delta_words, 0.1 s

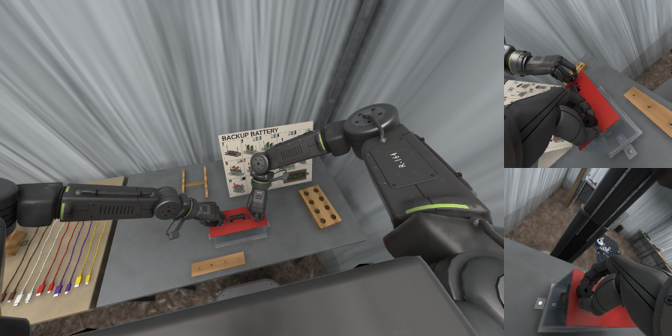R 31 608 255, 0 100 0, -21 0 -98, 17, tips 9 24 104, 20 53 105, 5 53 104, -8 34 52, -17 33 47. L -135 611 218, 0 100 -1, -98 -1 -20, 18, tips 15 -25 104, 19 -55 105, 5 -55 105, -8 -34 52, -18 -33 47. Base. Camera 752, 0 80 60, 100 0 0

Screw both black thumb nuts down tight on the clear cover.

R right 2 up 1 near 1 cw 26 close 15t506517495i499492497m500496499r500500498l500500499 L right 2 up 3 away 3 cw 25 close 15t497484495i499507498m500509497r500500498l501499498 B500500500
